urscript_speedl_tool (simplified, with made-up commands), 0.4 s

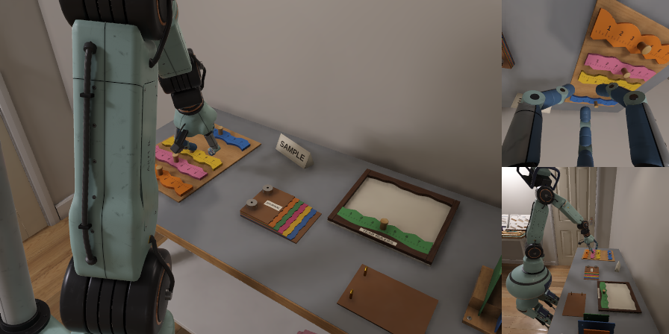R -123 555 844, 8 92 39, -64 -26 72, 38, tips 0 -27 147, 23 13 147, -24 14 147. Base. Camera 665, -1 60 80, 100 2 0

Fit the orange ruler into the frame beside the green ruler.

speedl(in_tool([0.187, 0.152, 0.057, 0.36, 0.07, -1.36]), a=5)
rq_move(186)
set_thumb([0.000, 0.000, 0.000])
set_index([0.000, 0.000, 0.000])
set_middle([0.000, 0.000, 0.000])
set_base([0.000, 0.000, 0.000])
